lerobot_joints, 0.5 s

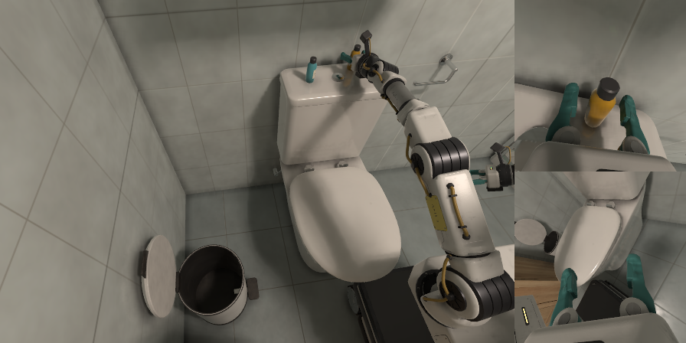R joints 2 9 -5 145 -87 -49 -122, 381 -73 652, 40 70 -59, 65 -67 -35, 72. L joints 7 55 15 43 -35 10 -156, 802 187 844, 96 1 -28, 1 -100 0, 60. Torso joints 325. Camera 13 636 1357, 57 -8 -82, -14 -99 0
{"right_j1.pos": 1.8, "right_j2.pos": 9.3, "right_j3.pos": -5.2, "right_j4.pos": 145.3, "right_j5.pos": -87.1, "right_j6.pos": -48.5, "right_j7.pos": -122.2, "right_grip.pos": 100, "left_j1.pos": 6.7, "left_j2.pos": 54.9, "left_j3.pos": 15.1, "left_j4.pos": 43.0, "left_j5.pos": -35.1, "left_j6.pos": 10.1, "left_j7.pos": -156.4, "left_grip.pos": 83, "t1.pos": 324.6}

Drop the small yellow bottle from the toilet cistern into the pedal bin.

{"right_j1.pos": 1.8, "right_j2.pos": 9.3, "right_j3.pos": -5.2, "right_j4.pos": 145.3, "right_j5.pos": -87.1, "right_j6.pos": -48.5, "right_j7.pos": -122.2, "right_grip.pos": 100, "left_j1.pos": 6.7, "left_j2.pos": 55.0, "left_j3.pos": 15.1, "left_j4.pos": 42.9, "left_j5.pos": -35.2, "left_j6.pos": 10.1, "left_j7.pos": -156.5, "left_grip.pos": 0, "t1.pos": 324.6}
